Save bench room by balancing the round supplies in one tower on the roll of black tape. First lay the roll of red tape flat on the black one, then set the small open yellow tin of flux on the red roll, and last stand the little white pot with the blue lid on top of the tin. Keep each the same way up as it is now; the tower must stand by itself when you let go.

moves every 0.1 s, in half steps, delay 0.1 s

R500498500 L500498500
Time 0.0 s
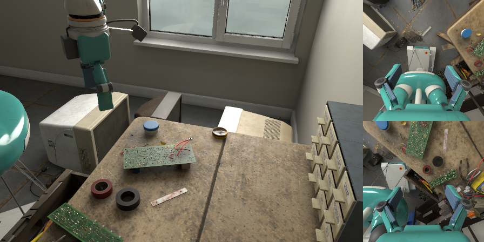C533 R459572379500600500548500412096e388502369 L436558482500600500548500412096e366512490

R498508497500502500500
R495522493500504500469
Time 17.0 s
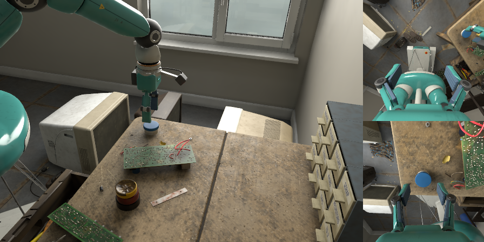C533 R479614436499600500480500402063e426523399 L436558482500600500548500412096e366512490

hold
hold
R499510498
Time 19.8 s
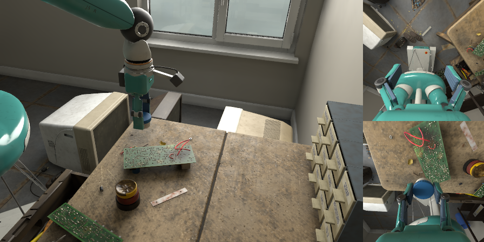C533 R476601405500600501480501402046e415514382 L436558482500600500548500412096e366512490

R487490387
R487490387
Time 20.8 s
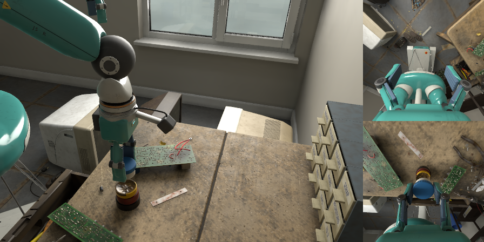C533 R472603365500600500480500402046e407512365 L436558482500600500548500412096e366512490

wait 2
R498498501
hold
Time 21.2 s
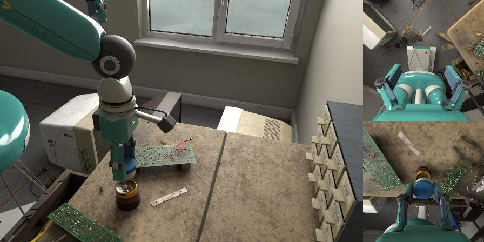C533 R472603365500600500480500402046e407512366 L436558482500600500548500412096e366512490

R498496501
hold
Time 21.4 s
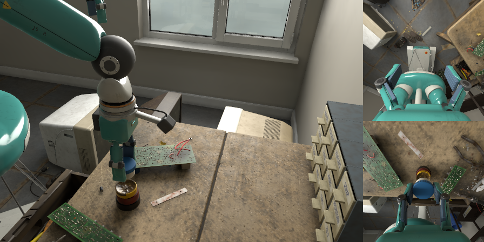C533 R471603365500600500480500402046e407512366 L436558482500600500548500412096e366512490

hold
hold
R499514498
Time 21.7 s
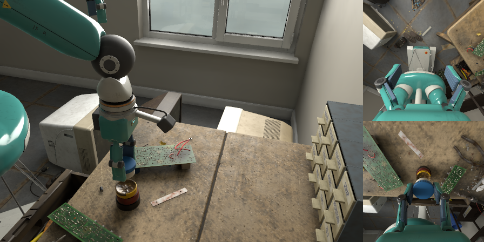C533 R471603365500600500480500402046e407512366 L436558482500600500548500412096e366512490

R499532498
R499540498
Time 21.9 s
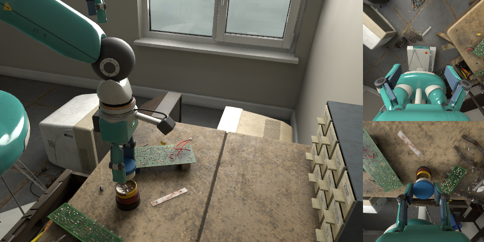C533 R471606365500600500480500402046e408513365 L436558482500600500548500412096e366512490

R500536500
R497526500
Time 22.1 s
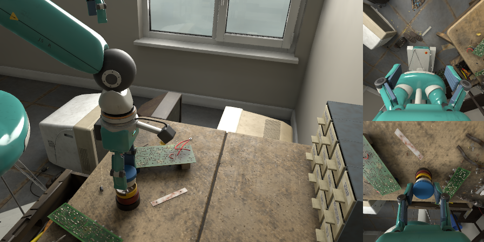C533 R471610365500600500480500402046e409514365 L436558482500600500548500412096e366512490

R497516500
R499506498
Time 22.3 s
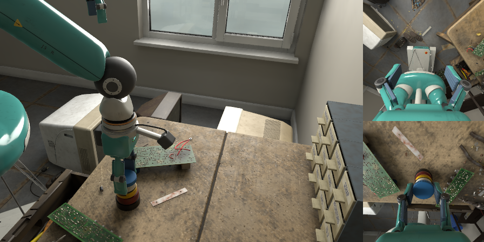C533 R471613365500600500480500402046e411515365 L436558482500600500548500412096e366512490

hold
hold
R500500500500500500518
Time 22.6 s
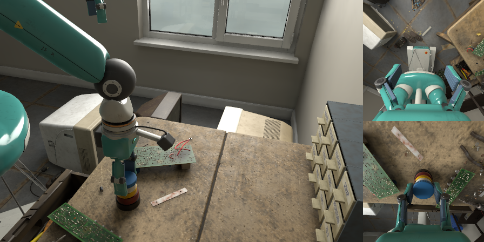C533 R471613365500600500480500402046e411515365 L436558482500600500548500412096e366512490

hold
hold
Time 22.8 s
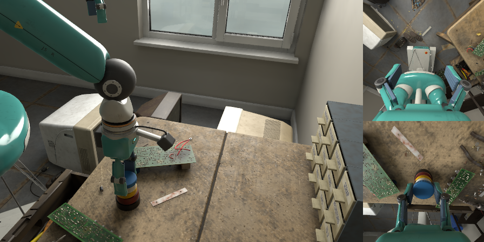C533 R471613365500600500480500402046e411515365 L436558482500600500548500412096e366512490

hold
hold
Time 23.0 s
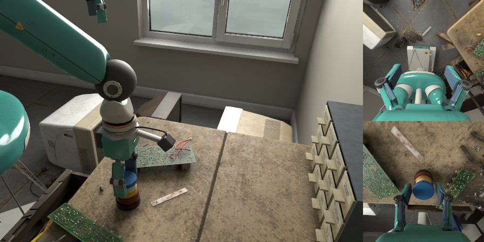C533 R471614365500600500480500402062e411516365 L436558482500600500548500412096e366512490

hold
R497488500500500500532
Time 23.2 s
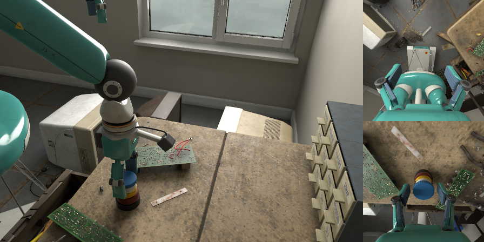C533 R471614365500600500480500402064e411516365 L436558482500600500548500412096e366512490

R497472500
R497448500
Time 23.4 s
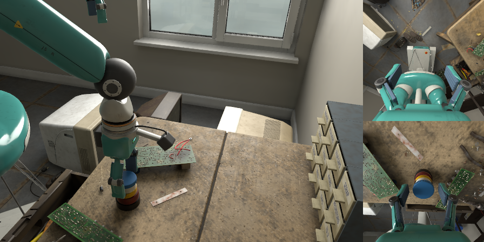C533 R471612365500600500480500402074e411515365 L436558482500600500548500412096e366512490

R494424502
R482410505
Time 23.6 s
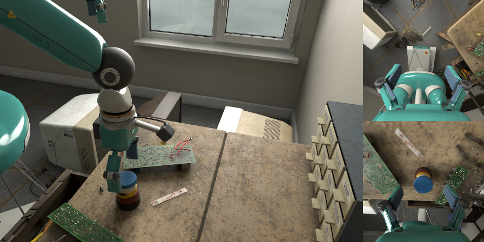C533 R471606365500600500480500402096e409514365 L436558482500600500548500412096e366512490

R465408510
R454420510
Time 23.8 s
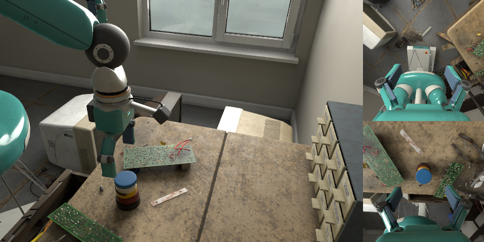C533 R469597366500600500480500402096e404510366 L436558482500600500548500412096e366512490

R448438512
R452456512
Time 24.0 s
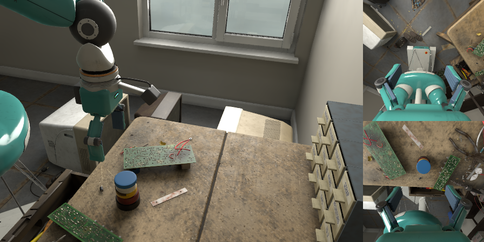C533 R465590367500600500480500402096e397506366 L436558482500600500548500412096e366512490

R464472508
R479484505
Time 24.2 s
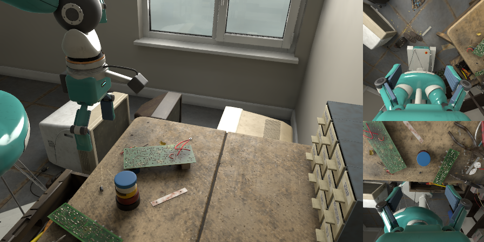C533 R459585368500600500480500402096e391504367 L436558482500600500548500412096e366512490

R491492501
hold
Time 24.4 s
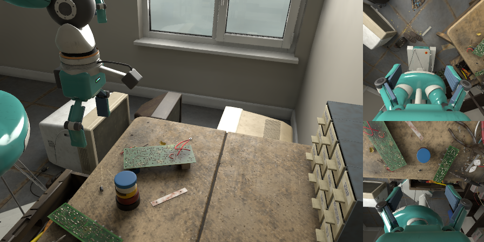C533 R457584369500600500480500402096e388503367 L436558482500600500548500412096e366512490

hold
hold
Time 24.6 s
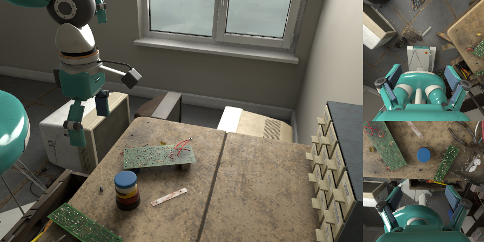C533 R457583369500600500480500402096e388503367 L436558482500600500548500412096e366512490

hold
hold
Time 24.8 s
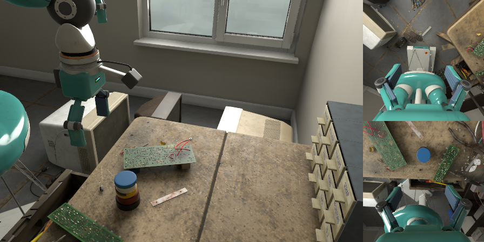C533 R457584369500600500480500402096e388503367 L436558482500600500548500412096e366512490

hold
hold
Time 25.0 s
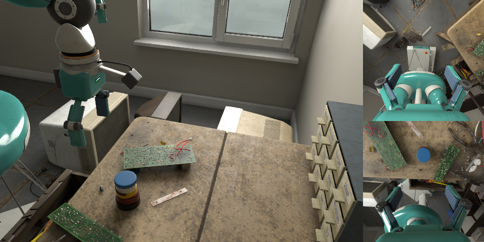C533 R457584369500600500480500402096e388503367 L436558482500600500548500412096e366512490

hold
hold
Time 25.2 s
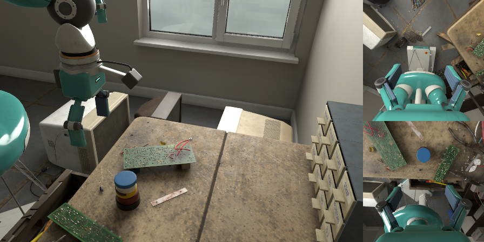C533 R457584368500600500480500402096e388503367 L436558482500600500548500412096e366512490

done
